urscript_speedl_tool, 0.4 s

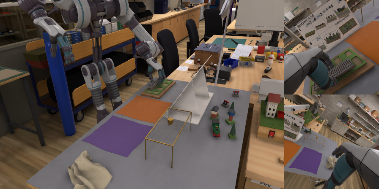R -361 253 929, 0 100 0, 75 0 -66, 119, tips 21 -14 152, 30 130 154, 6 130 155. L 78 598 1452, 0 100 0, -85 -1 52, 33, tips 21 -30 153, 30 -84 154, 6 -83 155. Base. Camera 1506, -1 44 90, 100 3 0

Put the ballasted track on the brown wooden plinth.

speedl(in_tool([0.000, 0.000, 0.000, 0.00, 0.00, 0.00]), a=5) # right
rq_move(0) # right
set_thumb([0.000, 0.000, 0.000]) # right
set_index([0.000, 0.000, 0.000]) # right
set_middle([0.000, 0.000, 0.000]) # right
speedl(in_tool([0.003, -0.003, 0.013, 0.00, 0.00, -0.03]), a=5) # left
rq_move(215) # left
set_thumb([0.002, -0.002, 0.000]) # left
set_index([0.000, 0.000, 0.000]) # left
set_middle([0.000, 0.000, 0.000]) # left
set_base([0.000, 0.000, 0.000])
